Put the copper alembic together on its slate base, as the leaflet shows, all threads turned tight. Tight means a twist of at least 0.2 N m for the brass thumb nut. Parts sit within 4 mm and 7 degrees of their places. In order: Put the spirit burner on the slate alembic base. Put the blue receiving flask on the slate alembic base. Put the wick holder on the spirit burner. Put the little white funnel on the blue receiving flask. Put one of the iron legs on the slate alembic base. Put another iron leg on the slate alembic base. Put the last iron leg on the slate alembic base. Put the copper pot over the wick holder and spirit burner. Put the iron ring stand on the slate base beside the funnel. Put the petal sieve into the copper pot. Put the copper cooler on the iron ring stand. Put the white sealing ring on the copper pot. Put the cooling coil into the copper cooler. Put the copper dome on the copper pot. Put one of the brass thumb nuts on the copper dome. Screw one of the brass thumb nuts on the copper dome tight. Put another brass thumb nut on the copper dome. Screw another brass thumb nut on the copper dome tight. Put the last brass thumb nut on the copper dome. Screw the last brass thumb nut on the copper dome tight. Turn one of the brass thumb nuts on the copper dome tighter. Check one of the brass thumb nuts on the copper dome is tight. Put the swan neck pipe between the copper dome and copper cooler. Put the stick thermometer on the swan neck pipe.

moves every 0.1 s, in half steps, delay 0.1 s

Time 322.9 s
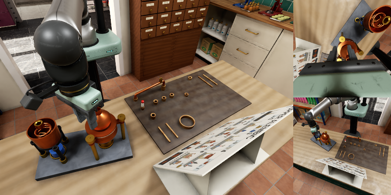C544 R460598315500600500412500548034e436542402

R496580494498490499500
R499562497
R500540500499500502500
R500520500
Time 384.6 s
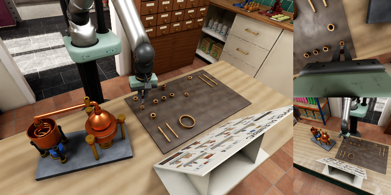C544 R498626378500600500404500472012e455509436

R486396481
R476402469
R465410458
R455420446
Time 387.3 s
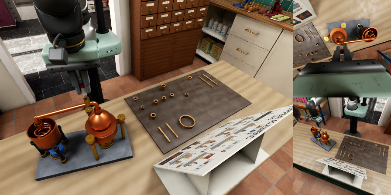C544 R459577329500600500404500473012e434516416

R500516500
hold
hold
hold
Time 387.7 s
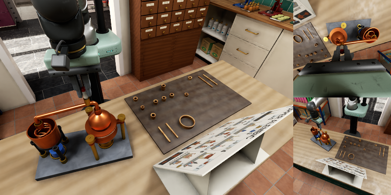C544 R459579329500600500404500473012e434516416

R500504500500500500540
R500504500500500500540
R500504500500500500540
R500500500500500500536
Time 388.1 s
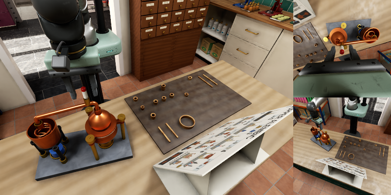C544 R459579329500600500404500473053e434516416

R500498500
hold
R500490500
R500474500
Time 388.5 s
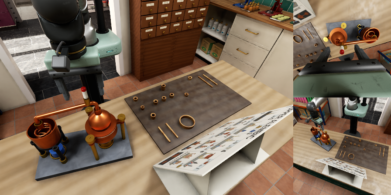C544 R459578329500600500404500473080e434516416

R504454501
R510436508
R527440524
R550462543
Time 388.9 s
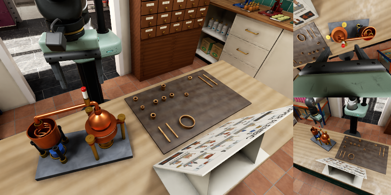C544 R462566332500600500404500473080e434514418

R565486558
R570502562
R567508559
R563510553
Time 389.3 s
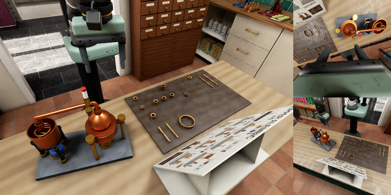C544 R477565345500600500404500473080e440507428

R551508544
R535504531
R519502518
R508502507
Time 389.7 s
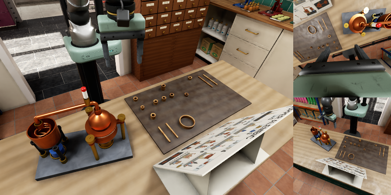C544 R485567352500600500404500473080e442505432

hold
hold
hold
hold
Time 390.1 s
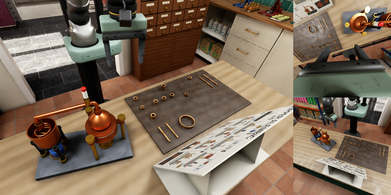C544 R485567352500600500404500473080e442505432

hold
hold
hold
hold
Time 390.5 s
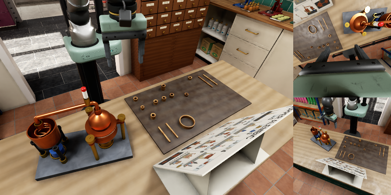C544 R485567352500600500404500473080e442505432

done
